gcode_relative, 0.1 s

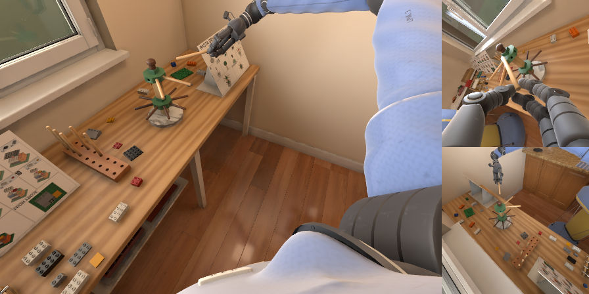R 953 -357 307, -4 87 -50, 59 -38 -71, 0, tips 0 -10 175, 15 14 178, -15 3 175. Base. Camera 127 -39 687, 59 -26 -76, -40 -91 0

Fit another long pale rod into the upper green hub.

G91 G1 X6.0 Y7.1 Z-18.0 A1.3 B-1.9 C0.5 S0.0
